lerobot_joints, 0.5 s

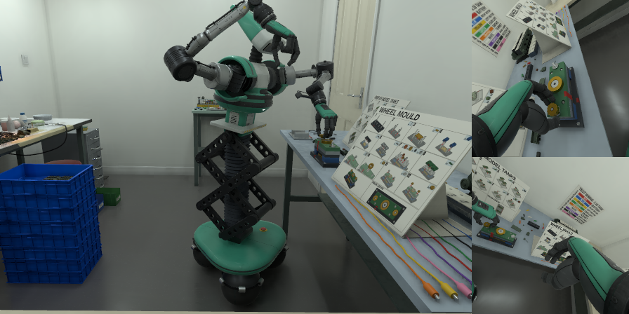R joints 73 105 -16 121 116 -89 14, 334 -344 1203, 1 0 -100, 97 26 1, 24, tips 15 27 125, 23 66 126, 6 67 125, -10 40 66, -21 39 59. L joints 111 36 -109 126 57 -55 66, 415 -22 903, 0 0 -100, -79 61 0, 32, tips 15 -23 125, 24 -70 125, 6 -70 125, -10 -40 66, -22 -40 59. Torso joints 221. Base. Camera 743 -1418 1164, -47 84 -26, 87 49 2
{"right_j1.pos": 73.1, "right_j2.pos": 104.7, "right_j3.pos": -16.4, "right_j4.pos": 121.3, "right_j5.pos": 115.5, "right_j6.pos": -89.3, "right_j7.pos": 14.4, "right_grip.pos": 25, "right_thumb_x.pos": 15.1, "right_thumb_y.pos": 27.2, "right_thumb_z.pos": 124.6, "right_index_x.pos": 23.4, "right_index_y.pos": 65.7, "right_index_z.pos": 125.6, "right_middle_x.pos": 6.0, "right_middle_y.pos": 66.7, "right_middle_z.pos": 125.0, "right_ring_x.pos": -9.9, "right_ring_y.pos": 40.2, "right_ring_z.pos": 65.9, "right_little_x.pos": -20.9, "right_little_y.pos": 39.1, "right_little_z.pos": 59.4, "left_j1.pos": 111.0, "left_j2.pos": 35.9, "left_j3.pos": -108.6, "left_j4.pos": 126.1, "left_j5.pos": 56.5, "left_j6.pos": -55.0, "left_j7.pos": 66.2, "left_grip.pos": 33, "left_thumb_x.pos": 15.0, "left_thumb_y.pos": -22.8, "left_thumb_z.pos": 124.5, "left_index_x.pos": 24.2, "left_index_y.pos": -69.7, "left_index_z.pos": 124.9, "left_middle_x.pos": 6.2, "left_middle_y.pos": -70.1, "left_middle_z.pos": 125.1, "left_ring_x.pos": -9.7, "left_ring_y.pos": -40.3, "left_ring_z.pos": 65.5, "left_little_x.pos": -21.9, "left_little_y.pos": -39.9, "left_little_z.pos": 58.9, "t1.pos": 221.1, "forward.pos": 0.0, "left.pos": 0.0, "turn_left.pos": 0.0}

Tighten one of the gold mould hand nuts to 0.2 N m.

{"right_j1.pos": 73.1, "right_j2.pos": 104.6, "right_j3.pos": -16.2, "right_j4.pos": 121.4, "right_j5.pos": 115.6, "right_j6.pos": -89.4, "right_j7.pos": 14.6, "right_grip.pos": 25, "right_thumb_x.pos": 15.2, "right_thumb_y.pos": 26.8, "right_thumb_z.pos": 124.6, "right_index_x.pos": 23.4, "right_index_y.pos": 65.9, "right_index_z.pos": 125.6, "right_middle_x.pos": 5.9, "right_middle_y.pos": 65.9, "right_middle_z.pos": 125.1, "right_ring_x.pos": -9.9, "right_ring_y.pos": 40.2, "right_ring_z.pos": 65.6, "right_little_x.pos": -20.9, "right_little_y.pos": 38.7, "right_little_z.pos": 59.3, "left_j1.pos": 107.6, "left_j2.pos": 18.9, "left_j3.pos": -103.7, "left_j4.pos": 120.6, "left_j5.pos": 57.4, "left_j6.pos": -92.3, "left_j7.pos": 116.1, "left_grip.pos": 33, "left_thumb_x.pos": 14.8, "left_thumb_y.pos": -22.9, "left_thumb_z.pos": 124.6, "left_index_x.pos": 24.2, "left_index_y.pos": -69.8, "left_index_z.pos": 124.9, "left_middle_x.pos": 6.2, "left_middle_y.pos": -69.9, "left_middle_z.pos": 125.0, "left_ring_x.pos": -9.7, "left_ring_y.pos": -40.4, "left_ring_z.pos": 65.8, "left_little_x.pos": -20.9, "left_little_y.pos": -38.8, "left_little_z.pos": 59.8, "t1.pos": 221.0, "forward.pos": 0.1, "left.pos": 0.0, "turn_left.pos": 0.0}
